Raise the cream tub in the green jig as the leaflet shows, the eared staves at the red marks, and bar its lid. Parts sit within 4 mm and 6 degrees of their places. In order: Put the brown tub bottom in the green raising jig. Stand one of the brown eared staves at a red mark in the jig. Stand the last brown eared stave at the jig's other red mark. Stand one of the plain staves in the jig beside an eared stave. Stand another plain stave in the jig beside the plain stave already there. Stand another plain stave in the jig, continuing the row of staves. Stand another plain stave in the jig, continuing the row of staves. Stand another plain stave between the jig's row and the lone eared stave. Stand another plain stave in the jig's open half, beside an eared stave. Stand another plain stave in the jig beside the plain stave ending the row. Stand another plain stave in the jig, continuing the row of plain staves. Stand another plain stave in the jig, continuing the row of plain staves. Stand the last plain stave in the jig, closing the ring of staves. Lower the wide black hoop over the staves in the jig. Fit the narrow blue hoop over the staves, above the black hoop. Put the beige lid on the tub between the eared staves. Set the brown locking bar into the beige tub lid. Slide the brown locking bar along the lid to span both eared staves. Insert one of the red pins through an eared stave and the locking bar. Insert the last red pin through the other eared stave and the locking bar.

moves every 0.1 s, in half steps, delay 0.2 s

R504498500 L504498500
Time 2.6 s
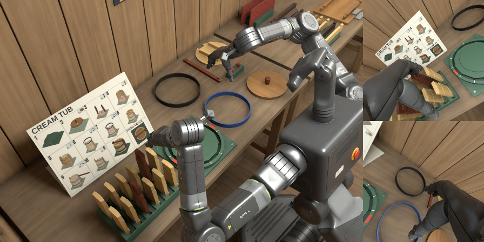C548 R528721519500600500431500572096t515488623i521606624m504606625r487607622l472604602e608692546 L481718421500600500569500428096t515512623i521394624m504394625r487393622l472396602e505728353

hold
Ri501500500r500489501l500498501
Ri502500500m501500500r500458494l502476507 L502496500
Rm502500500r502437467l506446496
Rm502500500r503451448l507440468
Ri501500500r502479458l505464455
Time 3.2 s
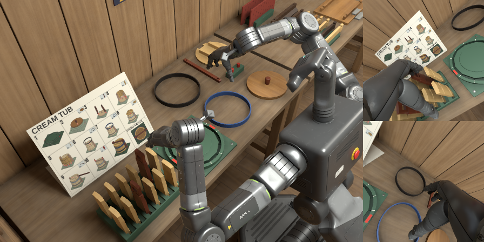C548 R528721518500600500431500572096t515488623i523605624m505606625r487575619l473587608e608692546 L481718421500600500569500428096t515512623i521394624m504394625r487393622l472396602e505728353

Rl501490466
hold
Ri500498501r500501495l500501495
R519508512500496500500t500506501i500491501m500494500l501501497
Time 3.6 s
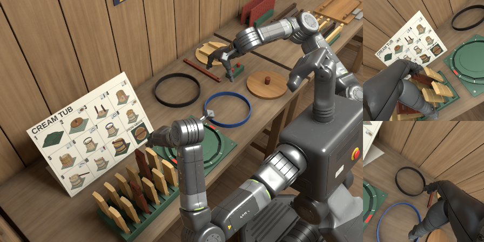C548 R528721519500600500431500572096t515488623i524605624m506606625r490539570l478538564e608692546 L481718421500600500569500428096t515512623i521394624m504394625r487393622l472396602e505728353

R545522532500492500500t500511501i500486501m500488500
R575538553500486502500t500512501i500488500m500488500
R597548567500482502500t500513500i500490500m500488500
R607554575500480500500t500512500i500489500m500488500e627560569
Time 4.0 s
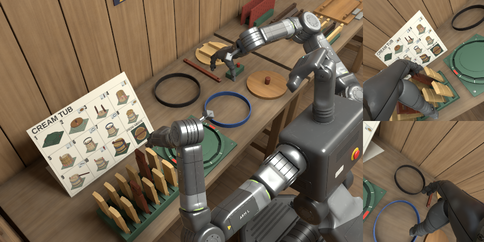C548 R533724522500600500428500570084t515496624i524593626m506597625r490540566l479539560e612693549 L480718421501600500569500428096t515512623i521394624m504394625r487393622l472396602e505728353

R607556575500478498500t500513500i500489500m500488500e635560554
R605554573500478498500t500512500i500489500m500488500e640562539
R605556573500480500500t500509500i500495500m500495500e643568525
R607556575498480500500t500503500i500496500m500495500e649568508
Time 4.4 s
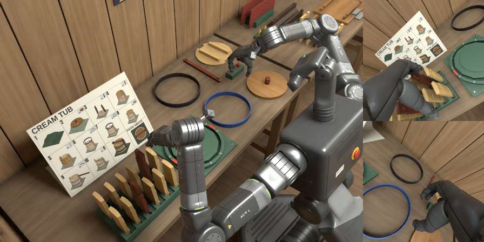C548 R552735536500600501419499559054t515512624i524580626m506582625r490540566l479539560e635704562 L481718421500600500569500428096t515512623i521394624m504394625r487393622l472396602e505728353

R609558574498480500500t500502500m500496500
R607560575500480500500t500502500i500497500m500498500
R605564573500480500500t500510499i500495499m500495499r500500498l500500498
R588566562500482500500t500502500i500499500m500498500r500500499l500500499
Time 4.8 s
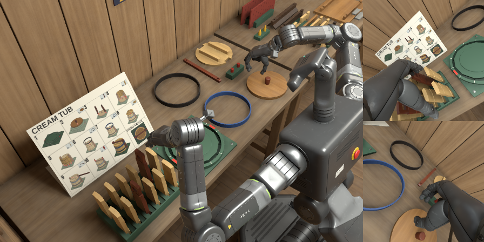C548 R572746550499600500412500548042t515518624i524574626m506575625r490540566l479539560e663717564 L481718421500600500569500428096t515512623i521394624m504394625r487393622l472396602e505728353

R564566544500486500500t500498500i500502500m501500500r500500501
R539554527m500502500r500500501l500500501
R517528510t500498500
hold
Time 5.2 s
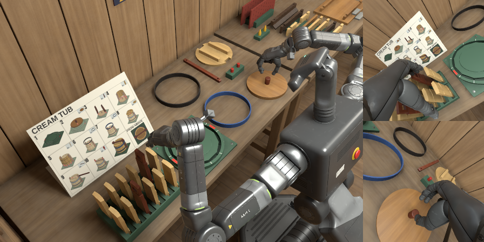C548 R588759561499600500407499538038t515520624i524573625m507573625r490540566l479539559e686727557 L481718421500600500569500428096t515512623i521394624m504394625r487393622l472396602e505728353

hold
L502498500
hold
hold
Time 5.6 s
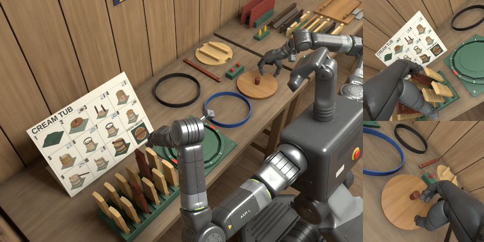C548 R589761562499600500407500538040t515519624i524574625m506574625r490540566l479539560e689728555 L481718421500600500569500428096t515512623i521394624m504394625r487393622l472396602e505728353

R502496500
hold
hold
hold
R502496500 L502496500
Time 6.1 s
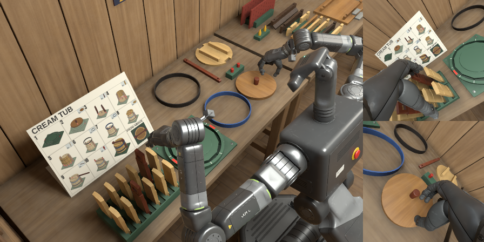C548 R589761562499600500407500538040t515519624i524574625m506574625r490540566l479539560e689728555 L481718421500600500569500428096t515512623i521394624m504394625r487393622l472396602e505728353

R502486500e500494500 L504488498e504490496
R504470500e500486498 L504472496502500502500e507474493
R504454498502500500500e498476496 L506454495e511452487
R504442496e496468496 L506442495e516434482
R502436498e495462494 L506436497e520420480
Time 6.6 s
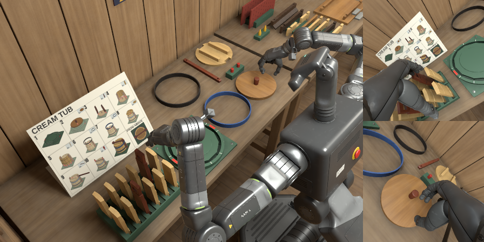C548 R589758562499600500407499538040t515519624i524574625m506574625r490540566l479539560e689727555 L481716421500600500569500428096t515512623i521394624m504394625r487393622l472396602e505726353

R502442500e497460494 L502442500e520422480
R500448500e497460494 L500446500e520426480
R500448500e497460492 L500448500e520426480
R500450500e499458492 L500450500e518430482
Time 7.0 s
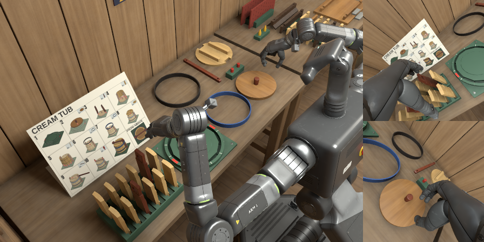C548 R589747561499600501407499538040t515519624i524574625m506574625r490540566l479539560e688720554 L482704421500600501569501428096t515512623i521394624m504394625r487393622l472396602e509712349

R500450502e497460492 L500450502e520426482
R500454502e497462494 L500452502e519428484
R500456502e495468494 L498452502e519428484
R500458502e495470494 L498456504e517430486
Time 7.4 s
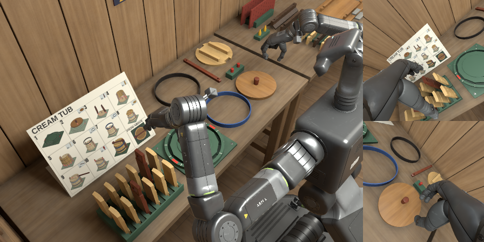C548 R589737561500600501407499538040t515519624i524574625m506574625r490540566l479539560e687712553 L482695421500600501569501428096t515512623i521394624m504394625r487393622l472396602e513698346

R498462500e495472494 L498462504500500500500e515436489
R498474502498500500500e495480494 L498474504e509452491
Re496498496 L498490502498500498500e504476496
R500500502 Le502490498
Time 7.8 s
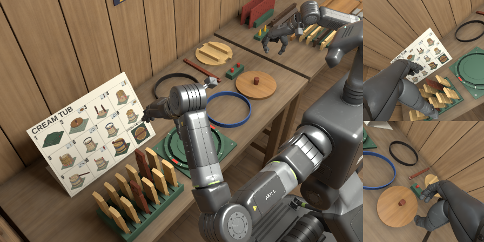C548 R589729562499600501407499538040t515519624i524574625m506574625r490540566l479539560e686706552 L481686421500600501569501428096t515512623i521394624m504394625r487393622l472396602e517684343

L500500502500500500500
hold
hold
L500496500
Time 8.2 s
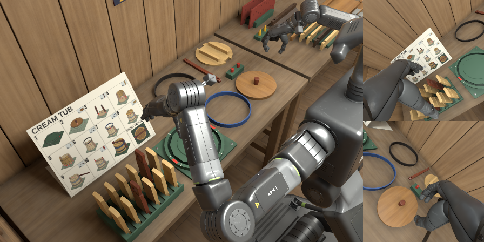C548 R589728562500600499407500538040t515519624i524574625m506574625r490540566l479539560e686706551 L481686421501600500569499428096t515512623i521394624m504394625r487393622l472396602e517681342

B502504503
B506514512
B512528523
B517540534
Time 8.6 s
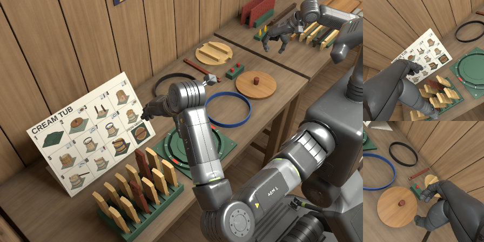C548 R589728562499600500407499538040t515519624i524574625m506574625r490540566l479539560e685706551 L481685421500600500569500428096t515512623i521394624m504394625r487393622l472396602e517681342

B521550541
B522555545
B523556546
B521552543
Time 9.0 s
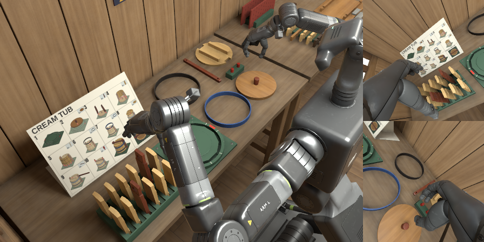C548 R561728552499600500404499529040t515519624i524574625m506574625r490540566l479539560e658706551 L467685402500600500575500434096t515512623i521394624m504394625r487393622l472396602e510682327

R508498503500500500500 B518545538
B514534529
B509521518
B504509507
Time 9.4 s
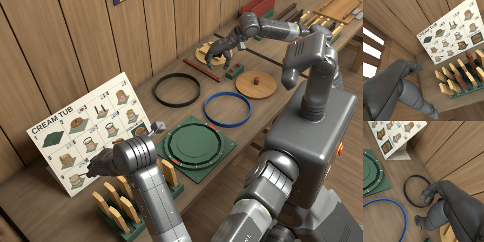C548 R524728534500600500401500517040t515519624i524574625m506574625r490540566l479539560e622706545 L449686374500600500583500444096t515512623i521394624m504394625r487393622l472396602e502681304

hold
R506498503
hold
hold
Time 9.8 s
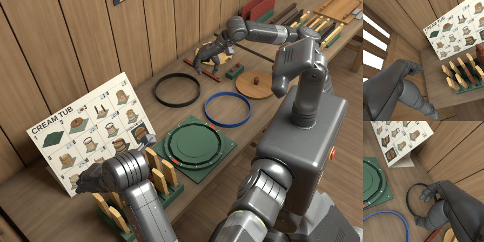C548 R516728529500600500401500513040t515519624i524574625m506574625r490540566l479539560e613705543 L446685366500600500585500447096t515512623i521394624m504394625r487393622l472396602e501680298

hold
hold
hold
hold
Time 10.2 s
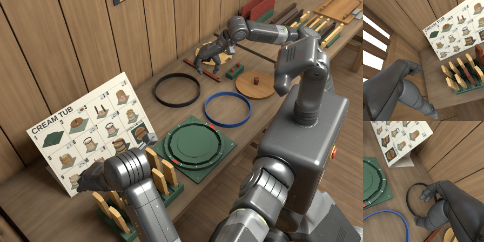C548 R516728529500600500401500514040t515519624i524574625m506574625r490540566l479539560e612706543 L446685366500600500585500447096t515512623i521394624m504394625r487393622l472396602e501681299

R534514519500510500500
R568530538500520500500
R601544555500528500500
R616550562500532500500
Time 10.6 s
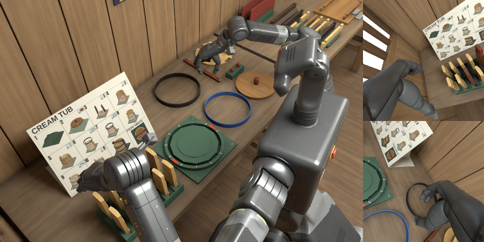C548 R517729530500600500401500515040t515519624i524574625m506574625r490540566l479539560e614705543 L446685366500600500585500447096t515512623i521394624m504394625r487393622l472396602e501681299

R623554567500536500500
R623554567500536500500
R620552565500534500500
R618554565500534500500e572428435
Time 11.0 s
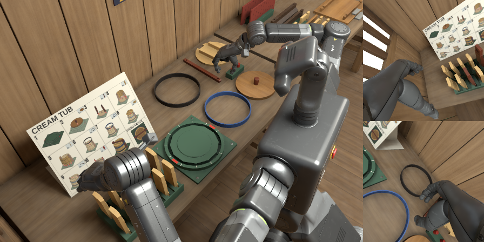C548 R539738541500600500406500535040t515519624i524574625m506574625r490540566l479539560e640695535 L446685367500600500585500447096t515512623i521394624m504394625r487393622l472396602e501681299

R618558565500534498500
R614562564500534500500
R593568552500528498500
R564568536500520500500
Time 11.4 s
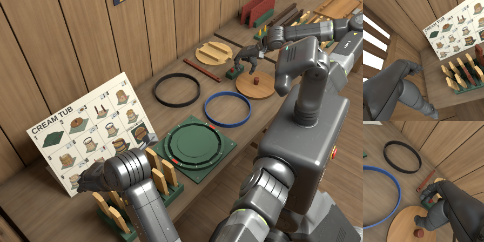C548 R561749554499600500417500556040t515519624i524574625m506574625r490540566l479539560e656680523 L446685366500600500585500447096t515512623i521394624m504394625r487393622l472396602e501681299

R530546519
R511520509
hold
hold
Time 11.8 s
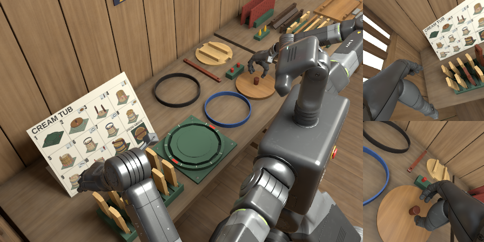C548 R576761561499600499426500567040t515519624i524574625m506574625r490540566l479539560e658676519 L447685366500600500585500447096t515512623i521394624m504394625r487393622l472396602e501681299

hold
hold
hold
R494500503
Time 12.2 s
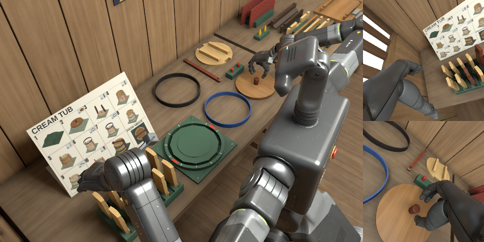C548 R576761561499600500426500567040t515519624i524574625m506574625r490540566l479539560e658676519 L447685366500600500585500447096t515512623i521394624m504394625r487393622l472396602e501681299

hold
R494500503
hold
hold
R498498500
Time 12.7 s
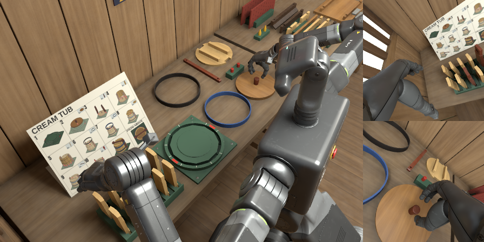C548 R576761562499600500426500567040t515519624i524574625m506574625r490540566l479539560e658676519 L447685366500600500585500447096t515512623i521394624m504394625r487393622l472396602e501681299

R498486500
R498462500
R498442500
R498436500
R498448500
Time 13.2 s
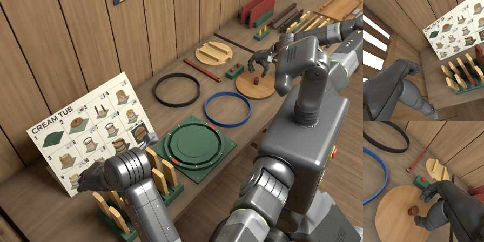C548 R575758562499600500426500567040t515519624i524574625m506574625r490540566l479539560e659675519 L447685366500600500585500447096t515512623i521394624m504394625r487393622l472396602e501681299

R498472500
hold
R498500502
hold
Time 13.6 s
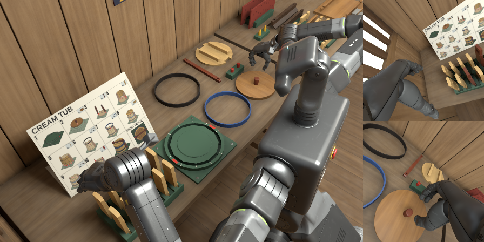C548 R575749561499600500426500567040t515519624i524574625m506574625r490540566l479539560e660672515 L447685366500600500585500447096t515512623i521394624m504394625r487393622l472396602e501681299

hold
R494498503e502510502
R485494507500496498500e497520510
R467490517502492498500e490534523
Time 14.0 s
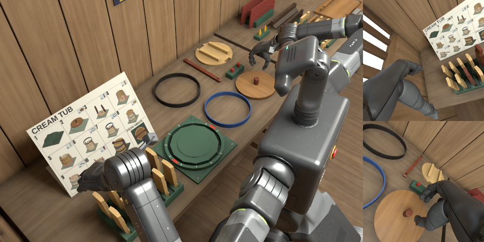C548 R575749562499600500426500567040t515519624i524574625m506574625r490540566l479539560e660672515 L446685366500600500585500447096t515512623i521394624m504394625r487393622l472396602e501681299

R448482523502486498500e475548538
R428472525502480498500e464562549
R412458522500472498500e451566557
R401446513500466498500e433566562
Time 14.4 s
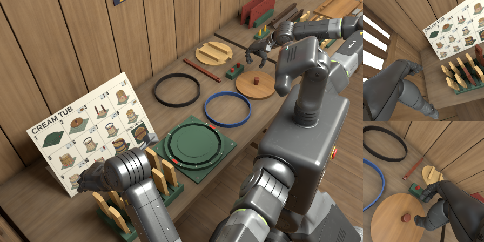C548 R570747564500600500423500563040t515519624i524574625m506574625r490540566l479539560e658678519 L447685366500600500585500447096t515512623i521394624m504394625r487393622l472396602e501681299

R394434502498460498500
R393420490498454500500
R400416479498452500500
R413416472498452502500
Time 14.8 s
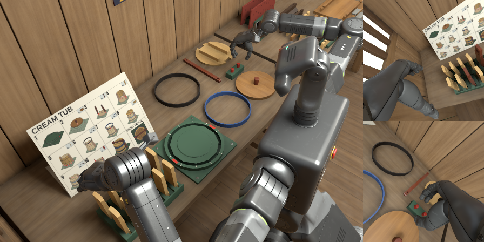C548 R553738567502600500411501546040t515519624i524574625m506574625r490540566l479539560e647690531 L446685367500600500585500447096t515512623i521394624m504394625r487393622l472396602e501681299

R427420467500456502500e419518534
R445432469500462502500e432504524
R464452475500474502500
R483474488500486502500
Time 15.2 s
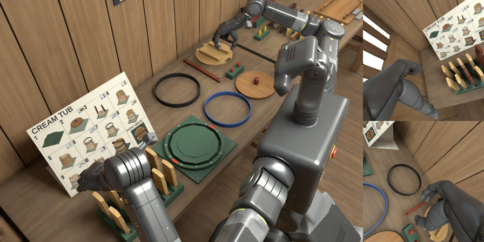C548 R535722562501600500401501516040t515519624i524574625m506574625r490540566l479539560e630697540 L446685367500600500585500447096t515512623i521394624m504394625r487393622l472396602e501681299

R493490495
hold
hold
hold
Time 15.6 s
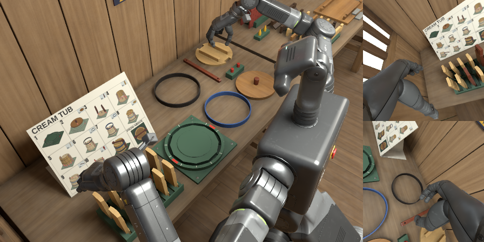C548 R530715559500600500400500503040t515519624i524574625m506574625r490540566l479539560e623697542 L446685366500600500585500447096t515512623i521394624m504394625r487393622l472396602e501681299

hold
hold
R502500500
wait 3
R524520502500510500500
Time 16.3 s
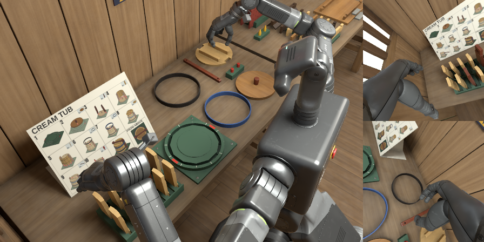C548 R531715559500600500400500503040t515519624i524574625m506574625r490540566l479539560e624697542 L446685366500600500585500447096t515512623i521394624m504394625r487393622l472396602e501681299

R551542503500522500500
R579566505500534500500
R591576506500540500500
R597582507500542500500
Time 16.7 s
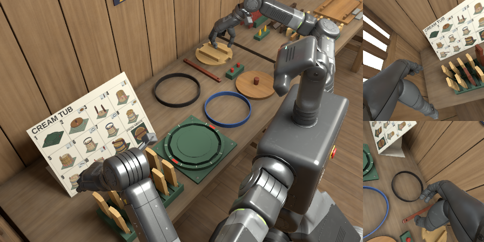C548 R535719559500600500400500510040t515519624i524574625m506574625r490540566l479539560e630696540 L446685367500600500585500447096t515512623i521394624m504394625r487393622l472396602e501681299

R595584505500542500500
R593584506500542500500
R593584506498542500500e565464442
R593586508498542500500e553468447
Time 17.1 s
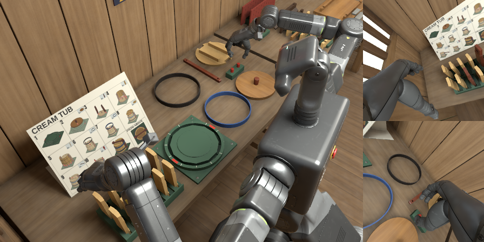C548 R553734560500600500407500536040t515519624i524574625m506574625r490540566l479539560e650689529 L447685366500600500585500447096t515512623i521394624m504394625r487393622l472396602e501681299

R585586506500540500500
R565584504500530498500
R538572503500518498500
R516546503
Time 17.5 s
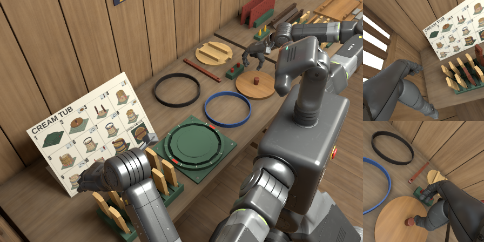C548 R570751561499600500420500560040t515519624i524574625m506574625r490540566l479539560e660682519 L447685366500600500585500447096t515512623i521394624m504394625r487393622l472396602e501681299

hold
hold
hold
hold
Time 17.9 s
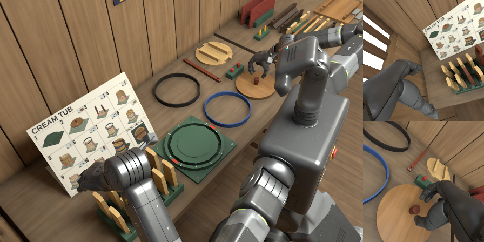C548 R576761561500600500425500567040t515519624i524574625m506574625r490540566l479539560e660681518 L446685367500600500585500447096t515512623i521394624m504394625r487393622l472396602e501681299

hold
R496498502500502500500
hold
hold
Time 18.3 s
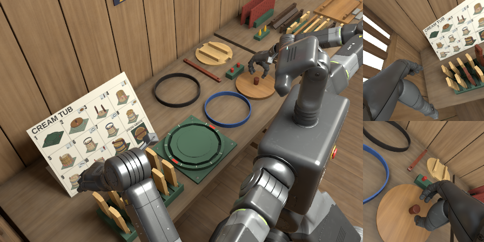C548 R576761561500600500425500567040t515519624i524574625m506574625r490540566l479539560e661681518 L447685366500600500585500447096t515512623i521394624m504394625r487393622l472396602e501681299

R498500502
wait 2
R498516502
R496532504
R496544504
